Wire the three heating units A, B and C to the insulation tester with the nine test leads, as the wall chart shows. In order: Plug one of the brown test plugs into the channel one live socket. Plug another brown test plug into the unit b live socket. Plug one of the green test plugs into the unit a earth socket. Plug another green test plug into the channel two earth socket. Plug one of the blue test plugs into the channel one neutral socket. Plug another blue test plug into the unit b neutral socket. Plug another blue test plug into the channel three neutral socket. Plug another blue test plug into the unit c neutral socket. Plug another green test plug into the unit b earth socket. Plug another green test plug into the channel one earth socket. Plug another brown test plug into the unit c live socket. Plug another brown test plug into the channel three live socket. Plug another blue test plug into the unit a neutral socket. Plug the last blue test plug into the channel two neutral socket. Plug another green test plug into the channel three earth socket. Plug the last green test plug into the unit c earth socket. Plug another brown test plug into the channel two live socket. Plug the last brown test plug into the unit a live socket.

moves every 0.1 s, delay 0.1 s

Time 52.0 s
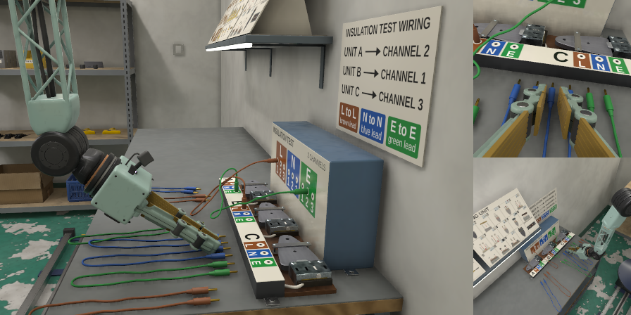C514 R483591447579560512514500401020e407424420

R500500501500500501485
hold
hold
R500499500
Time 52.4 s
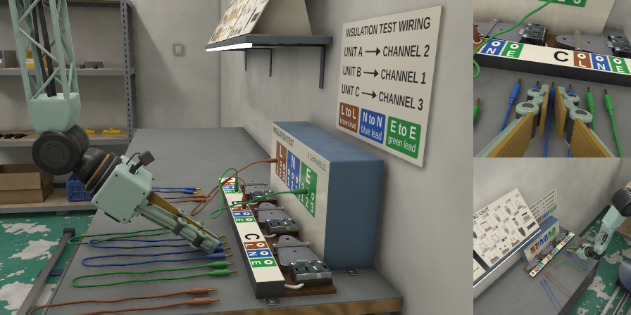C514 R483592447579561512514500401010e408424420

R500491500
R499480501
R496468504
R493460508
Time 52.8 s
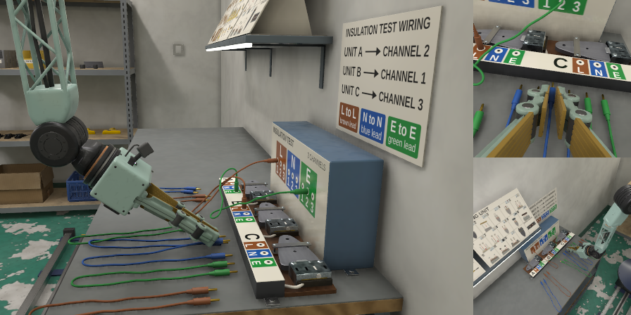C514 R483586448579560512515501401010e406420418

R489454513
R488453518
R495456525
R504462531
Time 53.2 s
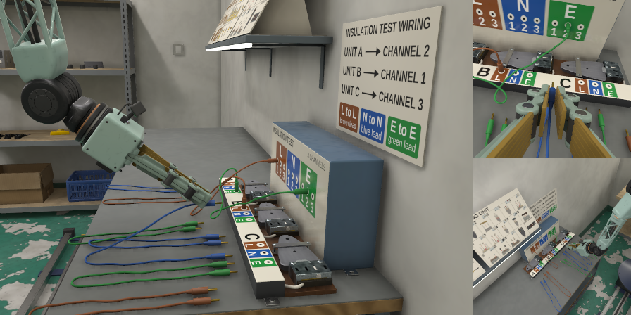C514 R478566454578561512515500401010e397404410

R514471538
R522479542
R527486543
R529489542
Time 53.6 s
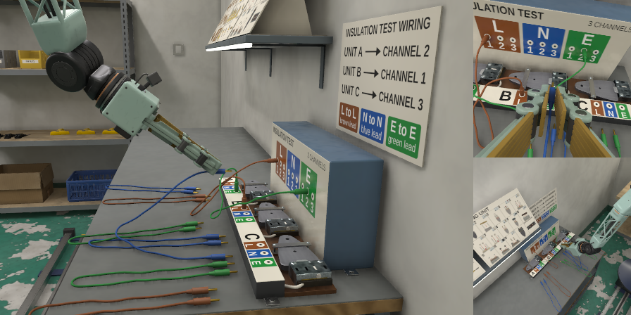C514 R485554471578562510513499401010e394399408

R531494539
R534501533
R534510523
R534517513
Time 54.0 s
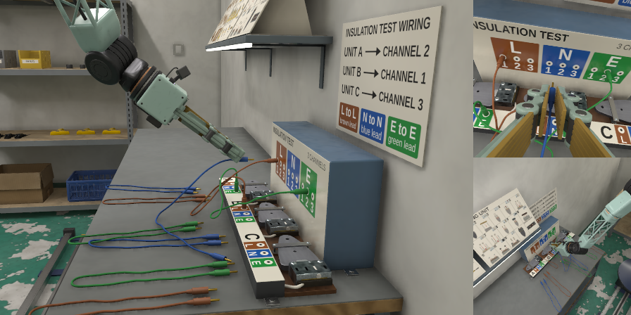C514 R498553487578562509513499401010e399407412

R533521507
R530521504
R526515502
R520508502
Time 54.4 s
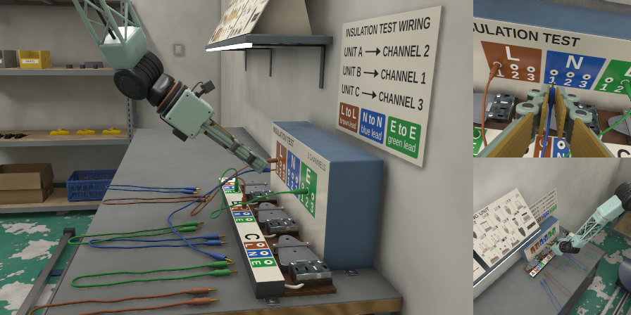C514 R512561490578561511514500401010e409417415

R511503500
hold
hold
hold
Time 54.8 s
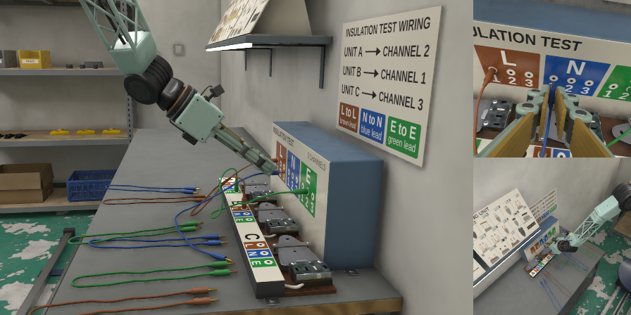C514 R516562491579561512514500401010e412420415

hold
hold
R502500501500501498500
R504500501500501497500
R507500501
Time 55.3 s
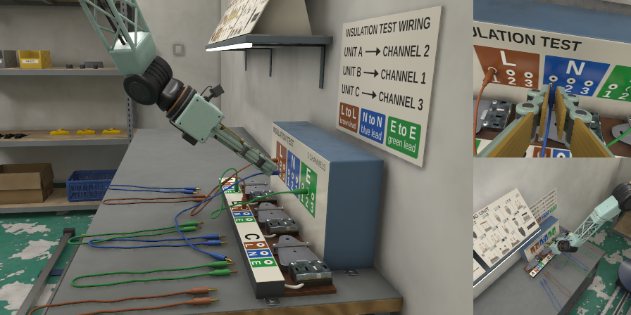C514 R516562491579560511514500401010e412421415

R509500501
R509501501
R509501501
R512501502
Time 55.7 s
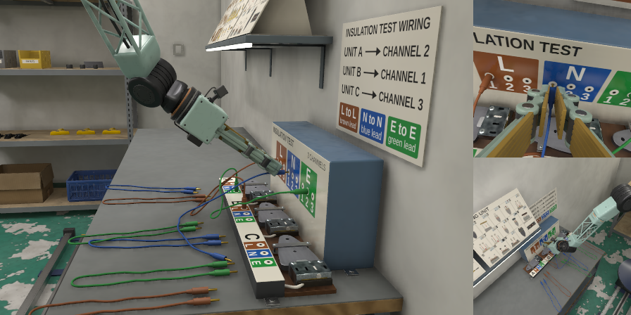C514 R519562491580559511513500401010e413423416

R515502502
R515502503
R515503502
R513503502
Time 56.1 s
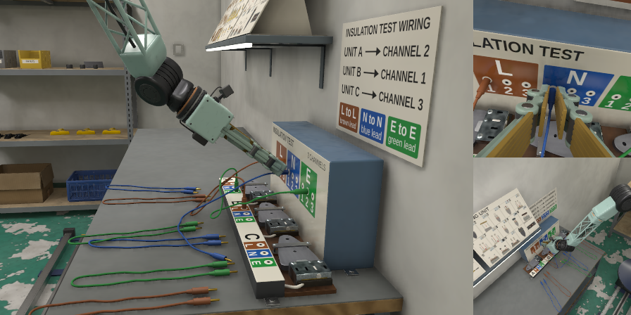C514 R522562492579560510513499401011e415424415

R510502501
R504501501
R497500500
R497499499
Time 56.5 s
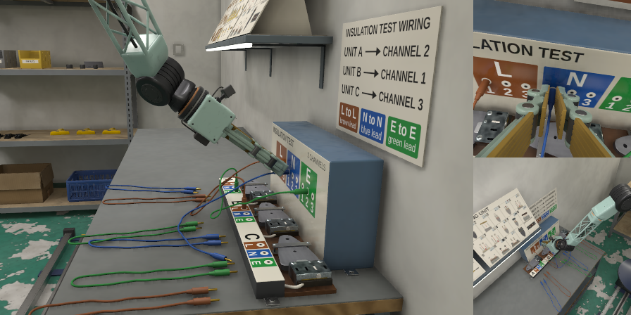C514 R523562492579560511514500401010e416424415

hold
hold
R498500499500501500510
hold
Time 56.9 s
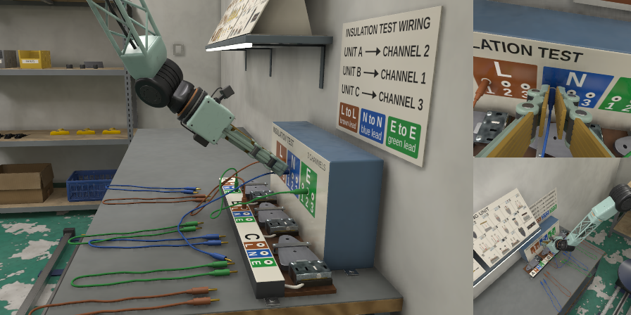C514 R523562492580559511514500401010e415424415

hold
hold
R498498500
R493492499
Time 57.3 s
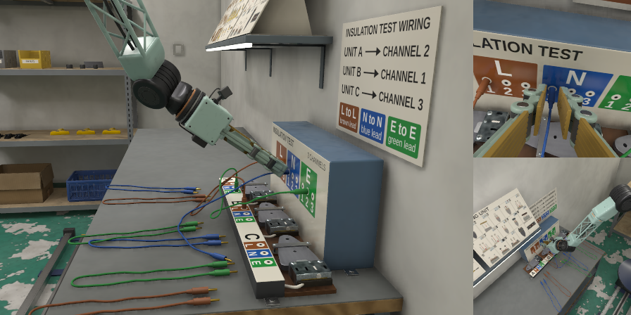C514 R522562492581558511514500401021e415424416

R486484498
R475478497
R466477495
R458476493
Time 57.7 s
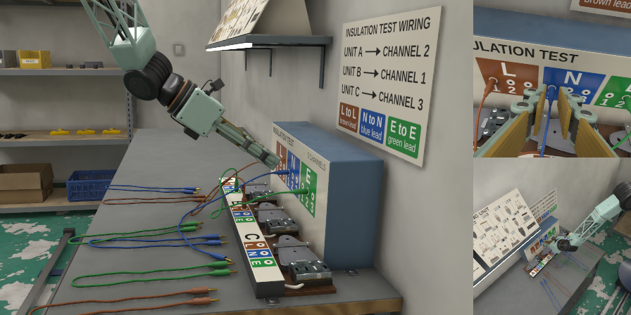C514 R516556491581558512514501401021e410417414

R454479490499503501500
R453489482499508501500
R455500473499514501500
R463512466499518501500
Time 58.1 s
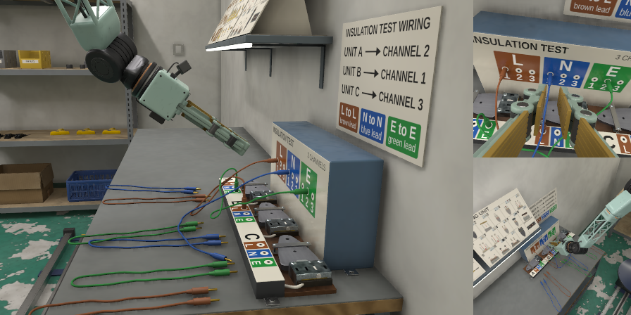C514 R496548486581558509510501401021e398406412

R469520462498520501500
R471524461498522501500
R471524461498522501500
R471524460498522501500
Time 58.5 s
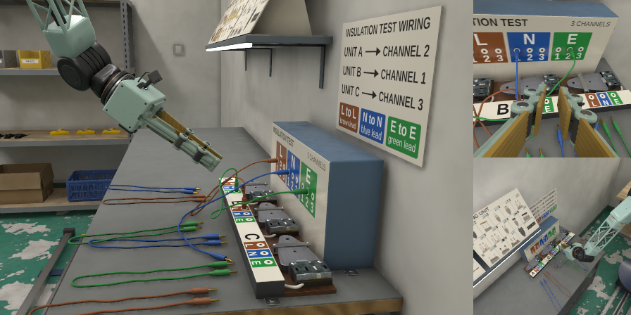C514 R482555470580559488484502401021e390408417

R474526460499522501500
R483531464499521502500
R494537469499518502500
R508541477499513501500
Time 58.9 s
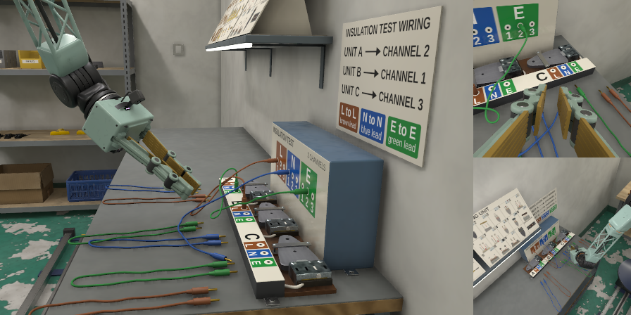C514 R471565454573560466456502410021e389415422

R518539486499508501500
R519531493499504501500
R514521497
R507509499
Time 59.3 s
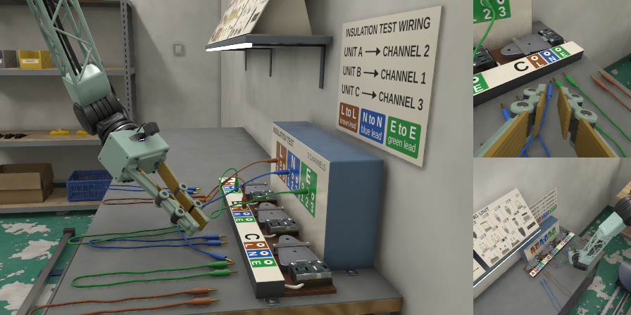C514 R477582447566560455444500417021e398430428

R502503499501500500500
hold
hold
R507501495
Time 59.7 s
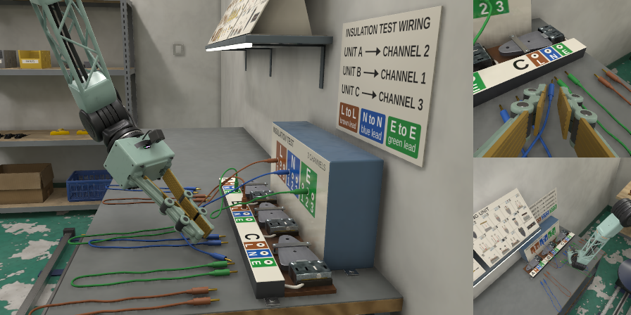C514 R478584446566560455444500417021e399432428

R514504491
R517511489500499501500
R514515491
R509515494
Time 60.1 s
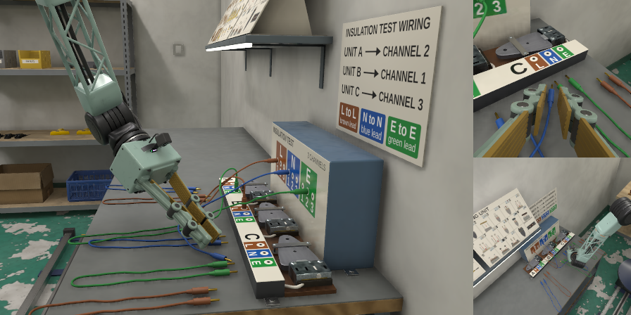C514 R483586443566560456444500417021e403433427

R503512498500500500479
R500507500
hold
hold
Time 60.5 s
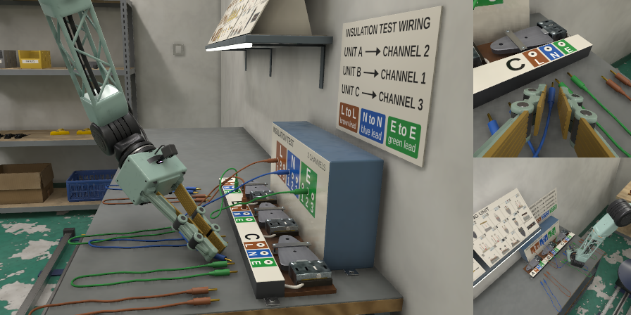C514 R486591442566560455444499417019e406437428

hold
hold
R500499500
R500491500501500499500
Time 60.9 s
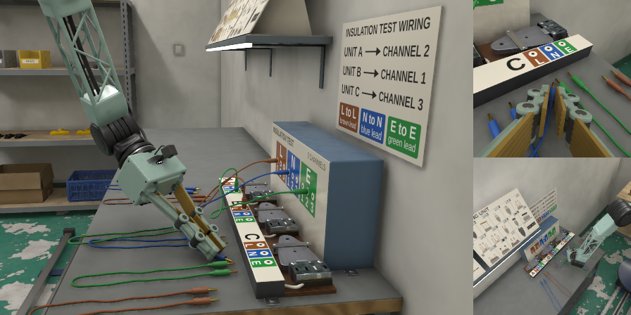C514 R486592442566560456445500417010e406437428

R499480500504501498500
R495472502512506494500
R491469504521513491500
R489471505527516489500
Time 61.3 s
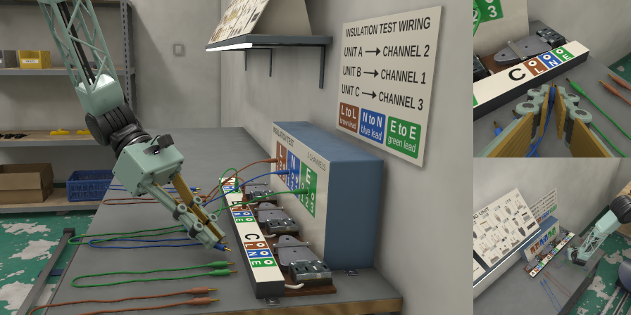C514 R485584442568561459442510419010e404429425

R488475505528517489500
R488479506529517490500
R489479506530518491500
R492479508530519492500
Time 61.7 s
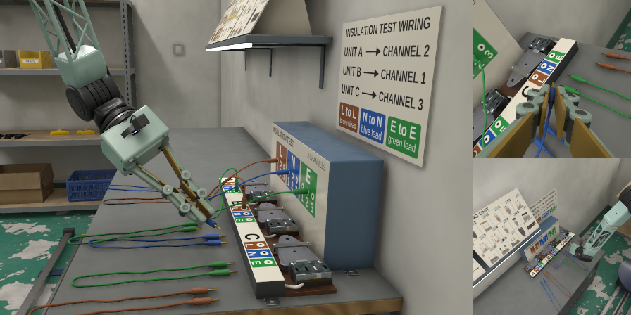C514 R480573445570565470431550448010e398414418

R494481511531520494500
R498485515531521495500
R501488517532521496500
R505491520531521497500
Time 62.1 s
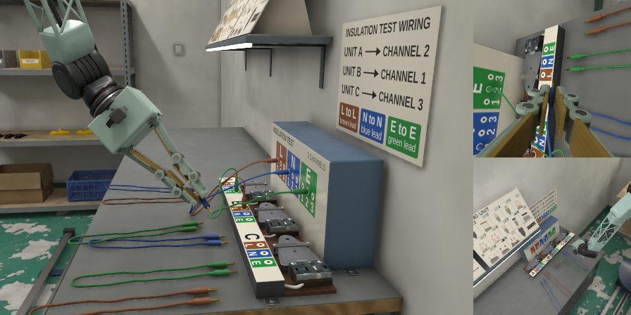C514 R477565449569569481429571500010e395404411

R508492523531521498500
R510493525531521499500
R511494526531521500500
R510493526531521502500
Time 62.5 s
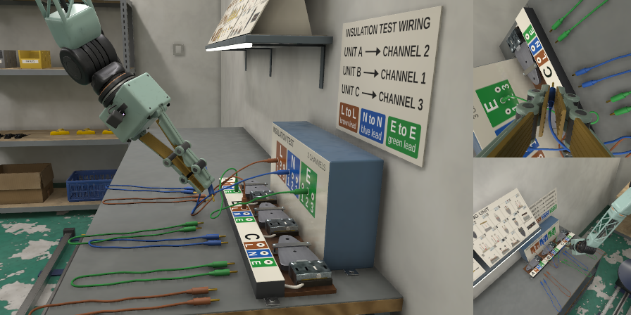C514 R480561459567574491441560554010e396400408

R510493527530522503500
R512493527529523504500
R514495527528523505500
R519505523523518504500
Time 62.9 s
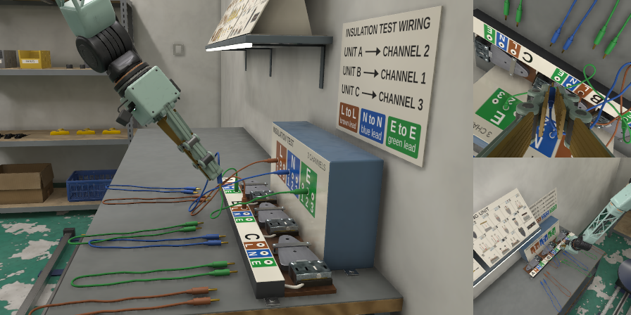C514 R484558471563578501466526591010e399399405

R525518518516512503500
R528529512509506501500
R526531507504501500500
R518527503
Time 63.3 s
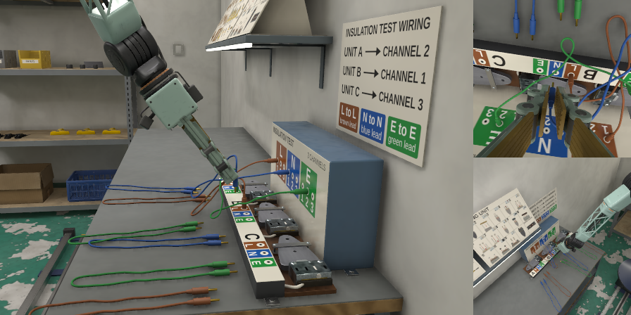C514 R494565479559580507487501599010e407406407

R511523501
R504515500
hold
hold
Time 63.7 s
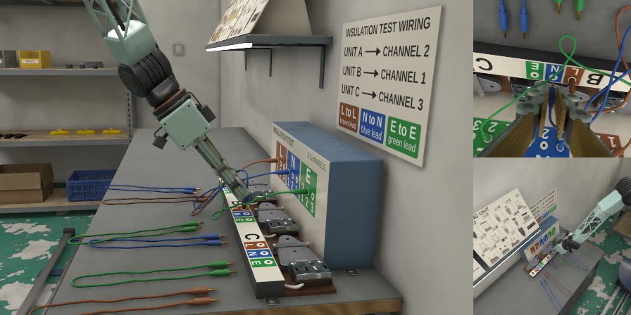C514 R500574480560580508486500599010e412414410

hold
hold
hold
R500503500500500499500
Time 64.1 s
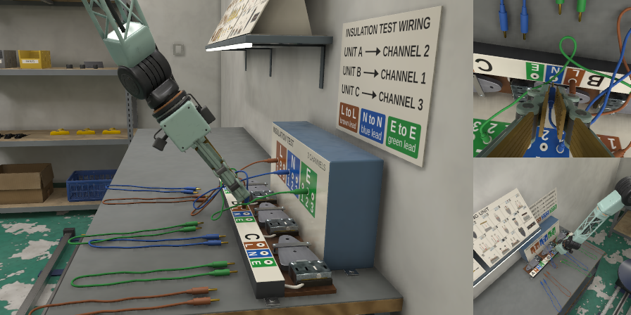C514 R500575480560580509486500599010e412414410

R500506500501500498500
R500508501501500498500
R500508500
R500509500
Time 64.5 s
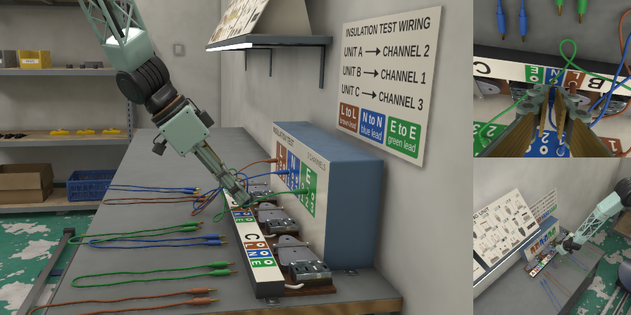C514 R500577480561579509486499599010e413415411

R500510500
R500513500
R501515500
R501516500
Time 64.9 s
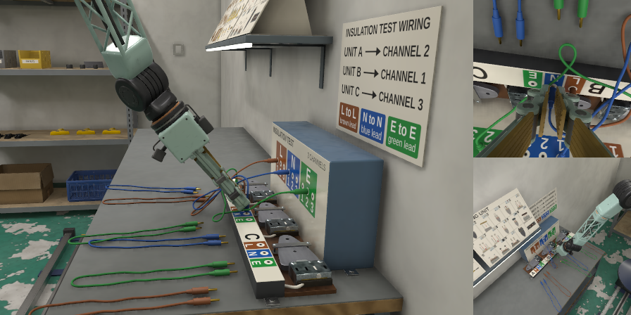C514 R500580480562578509486499599010e413418413

R502518500
hold
R502513500
R500506499
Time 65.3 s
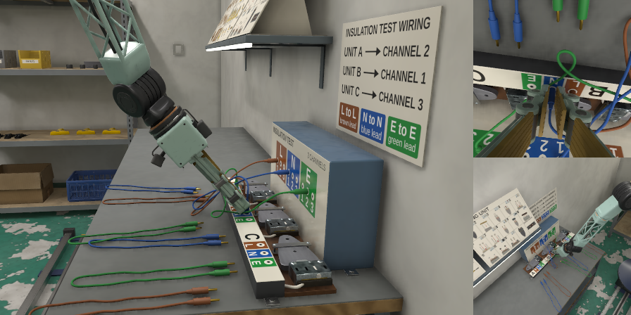C514 R500582480563577510486499599010e413420414

R499499499
R499498499
hold
R500498500500500499500
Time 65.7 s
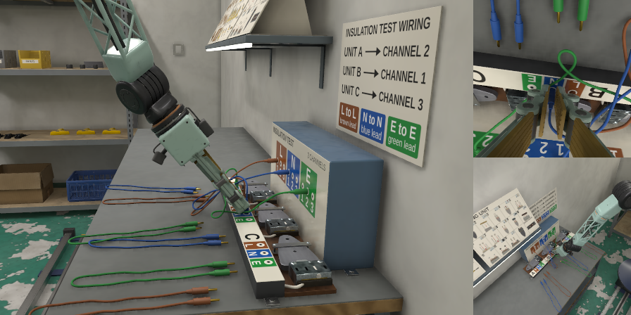C514 R500582480561579509486499599010e414419413

hold
R500498500499500500510
hold
hold
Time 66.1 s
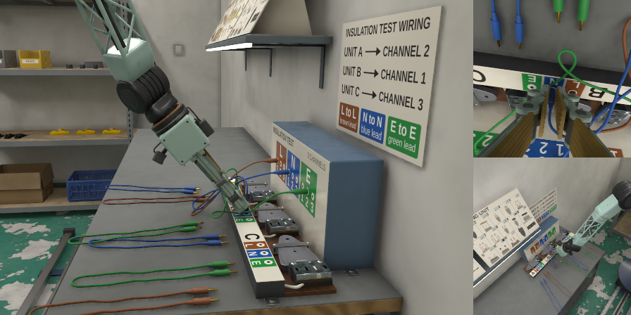C514 R500582480561579509486500599010e413419413

hold
R498500500
R492493499
R485484498
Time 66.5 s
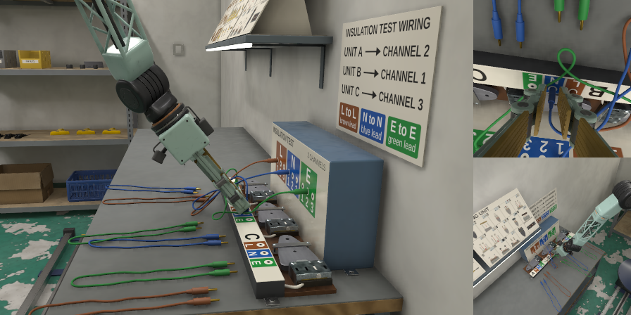C514 R499581480561579509485500599020e413418413

R478473497
R473465496499499500500
R470465492491491498500
R471471489483481496500
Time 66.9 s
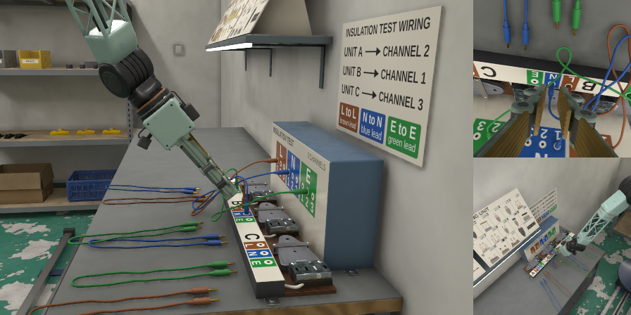C514 R491570479562578510484500599020e406408409

R478487487476472494500
R485500486470467493500
R489508487467465492500
R489507487467465491500
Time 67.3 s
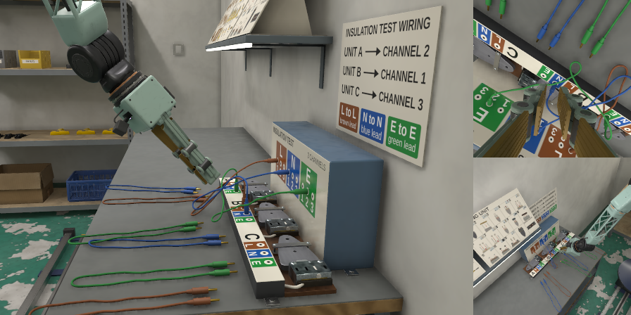C514 R480563473565576510449533580020e398400407

R488505487467465492500
R488506489466466492500
R489505490466467492500
R488505490466467492500
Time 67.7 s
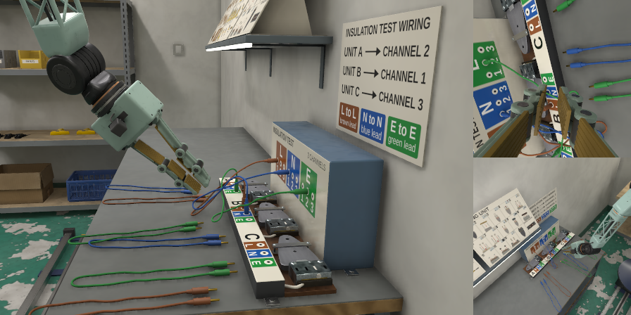C514 R475565468569571510428567518020e394401409

R488504490465468492500
R488505492465468492500
R488505493465469492500
R488505492465471492500
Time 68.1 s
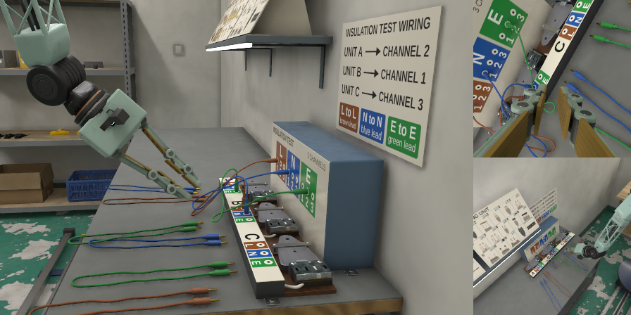C514 R470567464573567510446566448020e391402412

R488508494465471492500
R492512496464471492500
R502523497467475492500
R512533500473480494500
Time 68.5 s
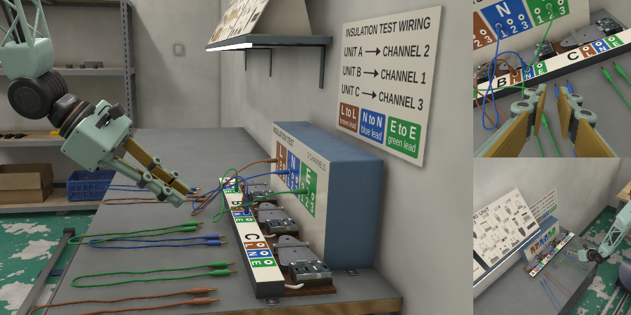C514 R466571461577563509487529405020e387406416

R515532502483487496500
R513523501492493498500
R507511501497497499500
R503504500
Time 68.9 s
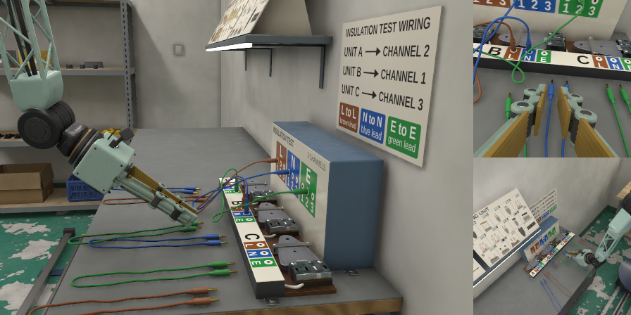C514 R471583461580560508510501400020e392419423

hold
hold
R508502501
R516504502
